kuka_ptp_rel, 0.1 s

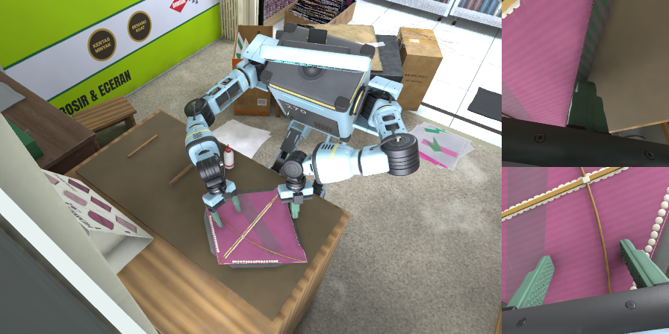R joints 110 19 -73 71 -96 76 -29, 637 -40 24, 9 38 -92, 98 -22 0, 80. L joints 144 28 -119 113 -97 76 125, 509 157 29, 22 21 -95, -66 75 1, 0. Torso joints 288. Base. Camera 1151 362 1034, -56 -34 -75, -53 85 1

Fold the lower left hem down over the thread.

R: PTP_REL {A1 0.00, A2 -0.04, A3 -0.01, A4 -0.06, A5 0.00, A6 0.00, A7 -0.02}
R: GRIP(80.4)
L: PTP_REL {A1 -0.35, A2 -0.12, A3 -0.13, A4 -0.16, A5 -0.33, A6 -0.18, A7 0.12}
L: GRIP(0.1)
